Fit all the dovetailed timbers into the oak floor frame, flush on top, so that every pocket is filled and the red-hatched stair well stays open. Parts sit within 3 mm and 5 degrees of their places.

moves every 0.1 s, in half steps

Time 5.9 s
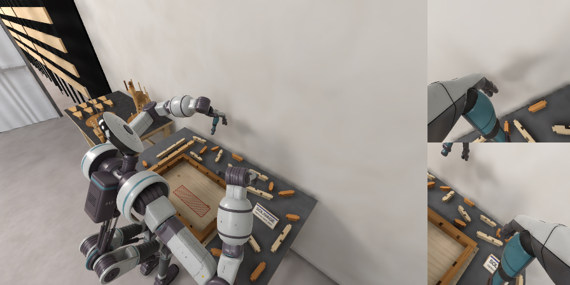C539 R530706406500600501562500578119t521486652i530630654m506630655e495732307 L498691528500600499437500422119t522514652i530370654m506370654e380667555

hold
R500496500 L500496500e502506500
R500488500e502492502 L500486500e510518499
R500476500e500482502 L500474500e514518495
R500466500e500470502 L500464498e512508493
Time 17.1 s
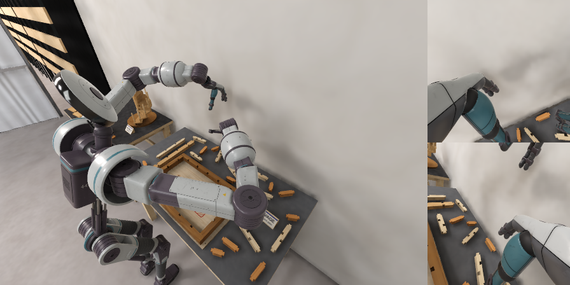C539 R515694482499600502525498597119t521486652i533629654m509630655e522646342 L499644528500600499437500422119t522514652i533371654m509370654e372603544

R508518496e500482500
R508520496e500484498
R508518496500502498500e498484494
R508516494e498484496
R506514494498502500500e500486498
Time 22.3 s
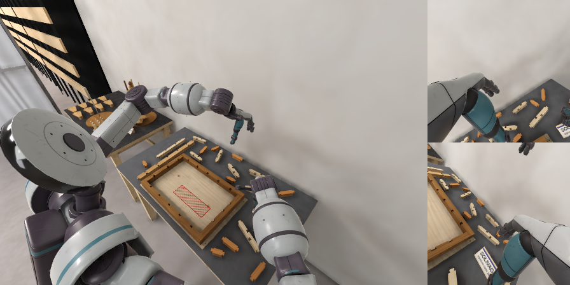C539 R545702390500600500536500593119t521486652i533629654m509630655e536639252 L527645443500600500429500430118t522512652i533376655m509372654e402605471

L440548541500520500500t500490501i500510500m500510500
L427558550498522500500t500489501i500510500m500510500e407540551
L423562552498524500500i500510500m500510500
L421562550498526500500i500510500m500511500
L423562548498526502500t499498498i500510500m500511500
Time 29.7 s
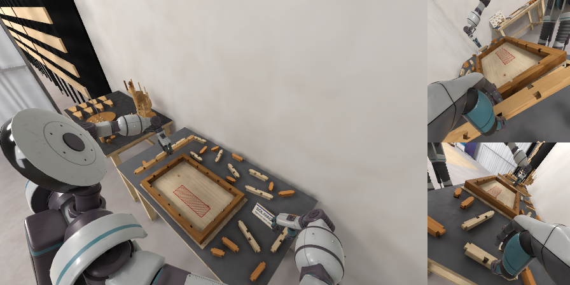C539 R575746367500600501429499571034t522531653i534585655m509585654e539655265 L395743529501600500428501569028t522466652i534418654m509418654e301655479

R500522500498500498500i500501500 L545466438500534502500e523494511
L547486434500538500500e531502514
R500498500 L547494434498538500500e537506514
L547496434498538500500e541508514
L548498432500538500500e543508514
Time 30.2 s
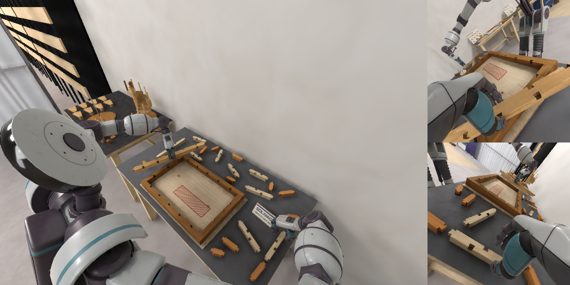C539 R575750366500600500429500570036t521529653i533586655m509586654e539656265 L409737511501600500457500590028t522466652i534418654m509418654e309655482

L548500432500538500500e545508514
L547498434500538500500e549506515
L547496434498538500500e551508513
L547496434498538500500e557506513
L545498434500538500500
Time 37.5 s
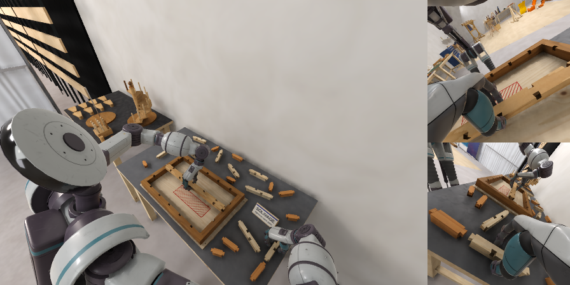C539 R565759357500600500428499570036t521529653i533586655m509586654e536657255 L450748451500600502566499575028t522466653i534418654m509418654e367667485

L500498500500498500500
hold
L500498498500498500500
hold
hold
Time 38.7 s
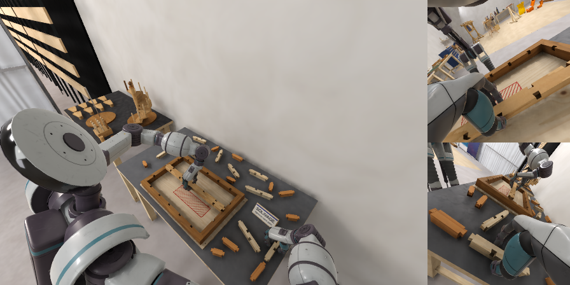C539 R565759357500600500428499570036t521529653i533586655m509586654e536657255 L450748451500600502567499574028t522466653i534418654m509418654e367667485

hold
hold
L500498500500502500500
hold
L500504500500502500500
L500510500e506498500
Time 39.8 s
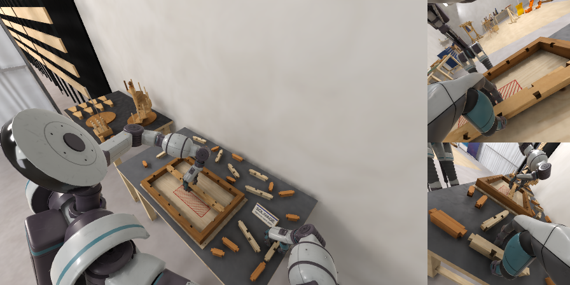C539 R565759357500600500428499570036t521529653i533586655m509586654e536658255 L450752451500600502568499573028t522466653i534418654m509418654e368668485

hold
Rt500504500i500496500m500497500 L500506500t501489498i499505499m499505499
Rt500507500i500493500m500493500 L500510500t500501500i500501500m500501500
Rt500510500i500490500m500490500 Li500499500m500499500
Rt500504500i500495500m500495500 L500502502
Rt500504500i500496500m500495500 L502500502t500500499i500499500m500499500
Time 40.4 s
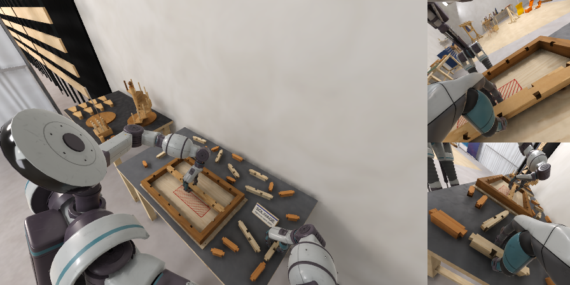C539 R565759357500600500428499570022t521537654i534578655m509578655e536658255 L450753451500600502568498573032t522468653i534416655m509416654e368669485

Rt501507498i499496499m500497499 L500496502i500499500m500499500
Rt501515496i499492498m500494497 L500482500t500505500i500495500m500495500
Rt502518494i499491497m500492496 L502466502t500507501i500493500m500493500
Rt501515495i499492497m499493497 L508448508500492500500m500495500
Rt501516496i499491497m499492497 L511438519500484500500t499503501i499498500e494468508
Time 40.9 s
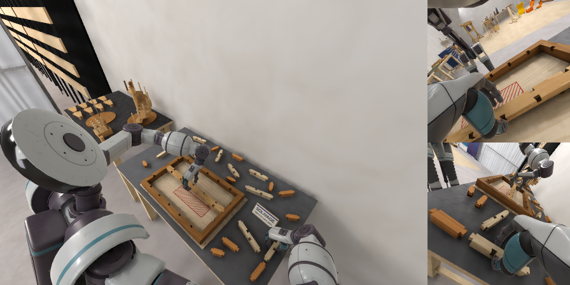C539 R565759356499600500428499570019t522538653i534577655m509577654e536658255 L451746452500600502566498575045t522474653i534409655m509409655e367666486

R500498500t501515496 L520450535500476500500t499500500
R500494500t502516496 L526476545500468500500
R500484500 L529496550498464500500
R500466502t502515496 L531498552498464500500
R500438502e497472484 L529500552500464500500e500498500
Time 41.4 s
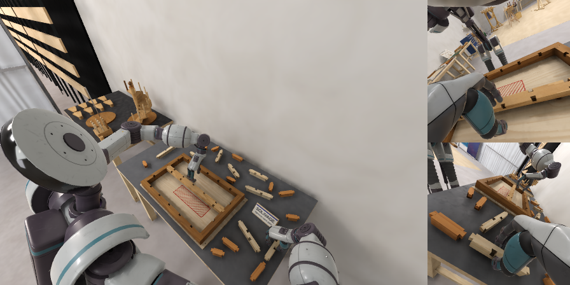C539 R565755357500600500428500570019t521538653i534577655m509577654e535656254 L458739463499600501542500591045t521475653i533409655m509409655e366664486

R494416504e495466480 L527500549502464498500e498494502
R467418518e495472480 L527498549502464498500e498498500
R438438537e497482490 L527500549500464498500e500504500
R419464552500500500500e502490500 L529502552500464498500e500502500
R411486557502500500500t501514496i499492498m500493498e503498510 L529502552500464498500e500502500
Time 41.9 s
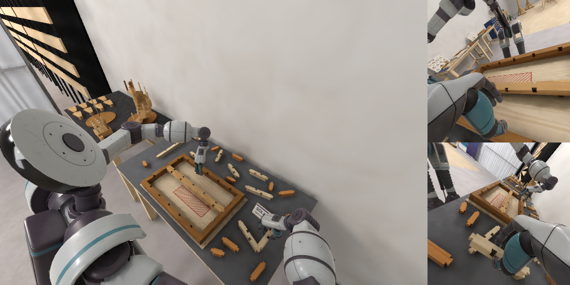C539 R553738364500600500429500570019t522538653i534577655m509577654e535650251 L466739477499600500509500600045t521475653i533409655m509409655e367663486

R407498559e507502518 L529500550500464498500e500502498
R407498557502500500500e509504524 L529500550502464498500e502502498
R407498557e511506529 L529500550502464498500e502502500
R407500557t501513497e512506535 L529502550502464498500e502502500
R407498559502500500500i498493498e514504541 L529500552502462498500e504500498
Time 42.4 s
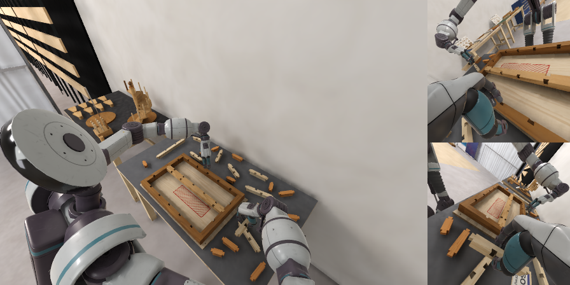C539 R530738378501600501429500570019t521538653i534577655m509577655e538651258 L473739489499600500478500597045t521475653i533409655m509409655e369664486

R407498557t501512497m499494497e514504545 L529500552500462498500e504500498
R405500557502498500500i499494498e515504551 L527500549500464498500
R405502557 L528502547502464498500
R409498557504500500500 L531498550502464498500
R409498557e513504567 L529500550502464498500
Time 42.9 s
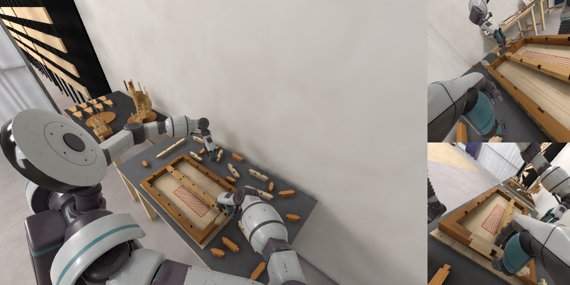C539 R502737396501600502428500570019t521537653i534577655m509577654e541653273 L482738505499600499443500582045t521475653i533409655m509409655e371664485

R407500557502500500500 L529502550502464498500
R407500557 L529500552502464498500
R407500557502500500500t502513496i499493498m500494498e506508584 L529500550502464498500e510492499
R407498557e503504590 L529500550504464498500e510490499
R407498557e497508594 L529502550504464498500e512496497
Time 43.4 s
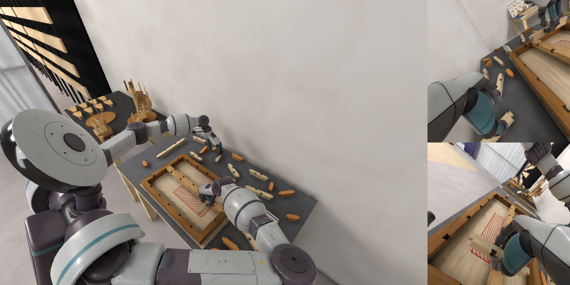C539 R477737412502600502428500570019t522537653i534577655m509577654e544654297 L490738518500600499418500558045t521475653i533409655m509409655e376664484

R407500557502500498500e493514596 L528512547502464498500e516504495
R407500557t502515496i499492498m499493497e489514598 L526532543502468498500e520514491
R407500557e483516599 L522550535502472498500e523522489
R407502557e479520599 L513552521502484498500
R407500557504500500500e473520599 L506538508
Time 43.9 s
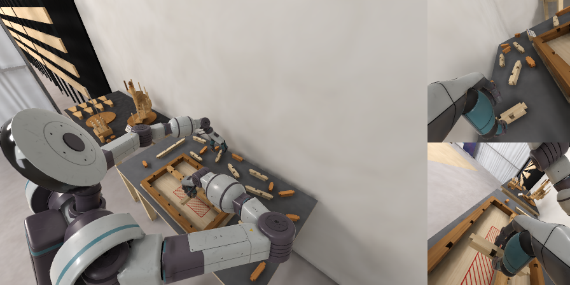C539 R452738428503600502428500570019t522538653i534577655m509577654e540658325 L496747529500600499406501534045t521475653i533409655m509409655e382668481

R407498557 L502522500
R407498557
R407498559502500498500 L498498498502500500500
R409502557e451520596
R415510556e449520587
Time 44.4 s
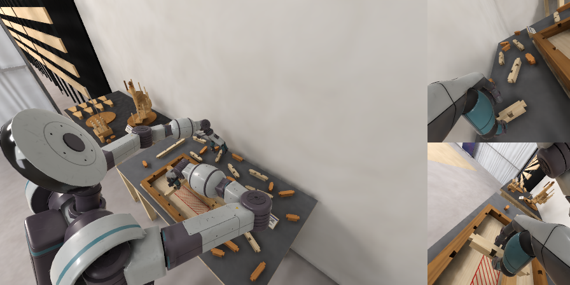C539 R426738444504600503428500570019t522538653i534577655m509577654e529664352 L496750529501600500406501534045t521475653i533409655m509409655e382669481

R423518550e450526574
R448524531e464528546 L502502500
R475524515e481522519
R494516504
hold
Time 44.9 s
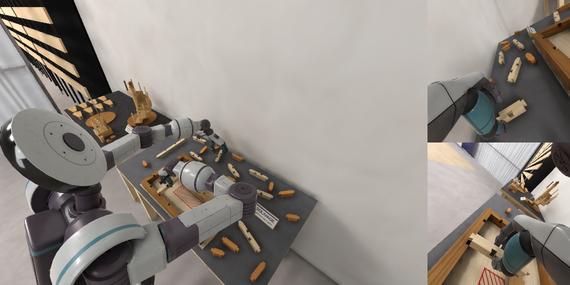C539 R414743451504600503428500570019t522538653i534577655m509577654e520669363 L496750529501600500406501534045t521475653i533409655m509409655e383669481

R502502500502498500500
R500502500
R500500500
hold
hold
hold
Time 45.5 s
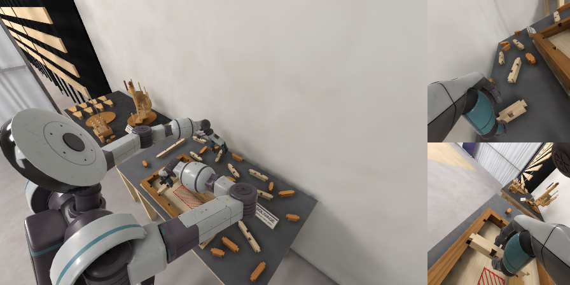C539 R414743451504600505428499569019t522538653i534577655m509577654e520669363 L496750529501600500406501534045t521475653i533409655m509409655e383669481

R502504502500500502500 Lt500497500i500504500m500504500
R502510504498500504500 L498500498i500502500m500502500
R502514504 Lt501491499i500504499m500504499
R500514502 L498502500t500499500i500501500m500502500
R496510498 L498510500498500498500t500497500i500502500m500503500
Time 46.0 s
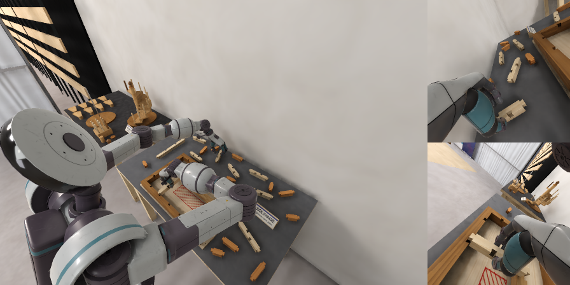C539 R414746452502600503428499569019t522538653i534577655m509577654e520671363 L496750529501600500406501534036t522469653i533413654m509413654e382669481

R494506494 L500518498t500493499i500505500m500505499
R498506496496500504500 L500526498500500500500t500501500i501500500m500499500
R502510500492500508500 L500528500i500498500
R502512502494500508500 L500526500m500497501
R502514502 L502518500i500499500
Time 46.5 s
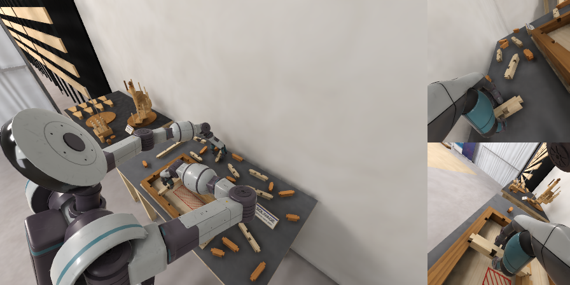C539 R414748452498600500428499569019t521538653i534577655m509577654e520672363 L496757528501600499406501534036t522469653i533413654m509413654e384673479

R502514500 L500510500
R500514500 L500508500
R500514500
R500514500 L500502500
R500510500t502514496m500494498
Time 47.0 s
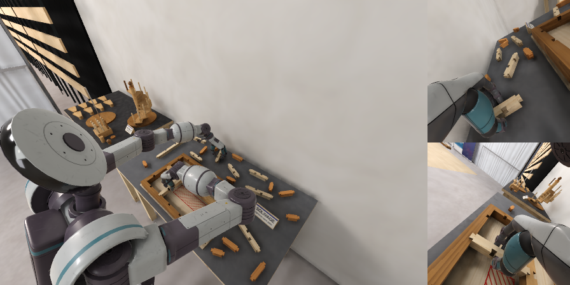C539 R414753452497600500428498569019t522538653i534577655m509577654e519675362 L496759528501600500406501534037t522470653i534413654m509413655e385674479

hold
hold
hold
R500504500t501507499i499496499m500497499 Lt500498500i500503500m500504500
R500508500t500499500i500499500m500499500e498496504 Lt500494500i500506500m500507500
Ri500501500m500501500e500494504 Lt500491500i500509500m500510500
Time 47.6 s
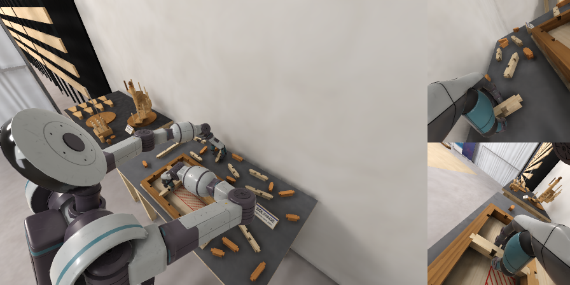C539 R414754452497600500428498569020t521536653i534577655m509577655e519675362 L496759528501600500406501534031t522468653i534416654m509417655e385674479

R500498502 Lt500491500i500505500m500506499
R500498500t500500499i500501500m500502500 Lt500498500i500505500m500505499
R500494500i500502500 Lt500499499i500502499m500503499
R500482500t500496500i500505500m500505500 Lt501490497i499506498m499507498
R502468498t500494501i500507500m500505500 Lt502480494i498508497m499509496
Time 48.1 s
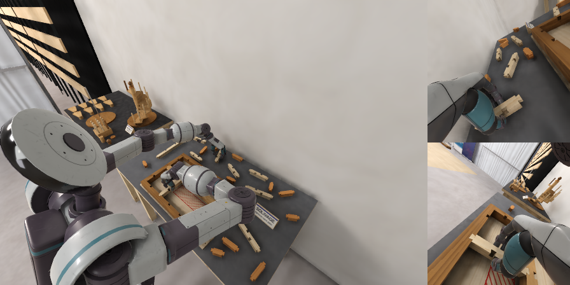C539 R414752452498600500428498569026t521534653i534580655m509580655e519674363 L496759528501600500406501534020t522463653i534422654m509423654e385674479

R515448491500496500500t500496501i500505500m500504500 Lt502478493i498509497m499510496
R531438478500490500500t500499501m500502500 Li499510497
R558450461500482500500t500501500 L500496498
R581476446498476500500i500499500 L500494498
R591492441498474500500e546474422 L500484500t502480494
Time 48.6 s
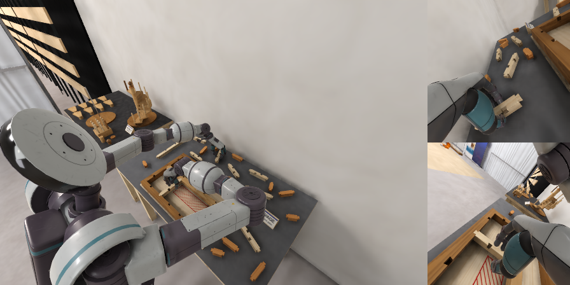C539 R423740446498600500421498562033t521531654i534585655m509585655e528664352 L496758528501600500406501534019t522462652i534423654m509423654e384674479

R591498439498472500500e542484420 L502466500
R591500439498472500500e536494420 L502438500
R591504439498472500500e530500419 L498418492t501481494e469452522
R591500439498472498500 L492418464500506500500e449450523
R591500439498472498500 L488438427500510500500e437462523
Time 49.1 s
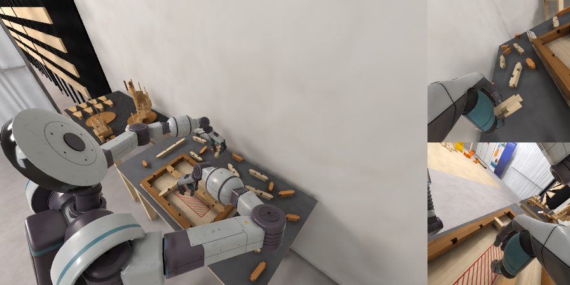C539 R450739428499600501407498537033t522531653i534584655m509585655e538662330 L495741525501600500407501536019t522462652i534423654m509423654e376664484

R591504439496474500500 L483468403502514498500t501482495i498509498e435478521
R591504441496474500500 L481488395502516498500e439486513
R591502441498472500500 L484498391500516498500m500509497e453494510
R591502439498472498500 L484502391500516500500i499508497e462496506
R593504437498472498500 L482504389500516500500t501483495m500508497e466498504
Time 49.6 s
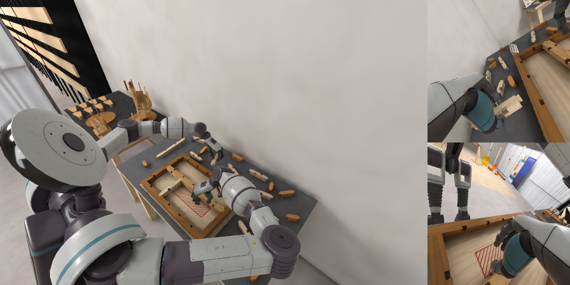C539 R475739411499600500401499513033t522531653i534584655m509585655e542661311 L491737497502600503412500548019t521462653i533423654m509423655e361660488

R593500441498472498500 L482498391500516498500t501484496e472496503
R591502439496474500500 L480502389500518498500i499507498e478496503
R591502439496474498500 L482502391500518498500e484496503
R591502439498472498500 L482504391500516500500t501485495e490500501
R593500441498472498500 L484502393500516500500e496500500
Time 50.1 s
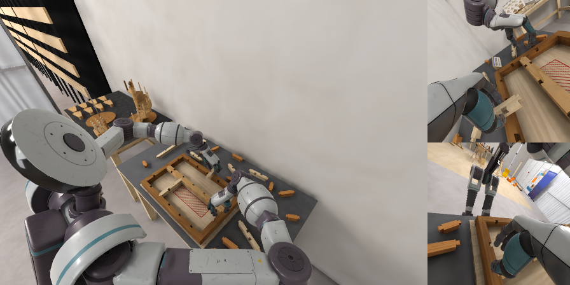C539 R499739394499600501401499488033t522531653i534584655m509585655e543658296 L486737468505600505421501561019t521462653i533423654m509423655e355658488

R593500441498472498500 L483508397500516498500e500504498
R591502439498472500500 L485518407500514498500e504508498
R591506439498474498500 L491524437498510500500e506512498
R589514441498474498500 L496526470t501483496i499508498
R579530450498476498500 L499516490
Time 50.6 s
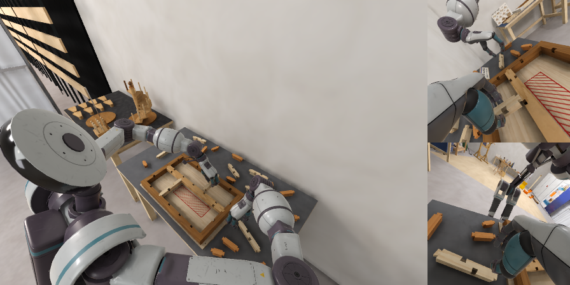C539 R524740378499600501407499463033t522531653i534584655m509585655e543656286 L483742448506600505427501569019t521462652i533423654m509423655e356660488

R562548459496482498500
R535550476496490498500 L500500500
R512540493498496498500 Lt501485496i499507498
R502522500 Lt501486496m499507497
Lt501487496i499506498
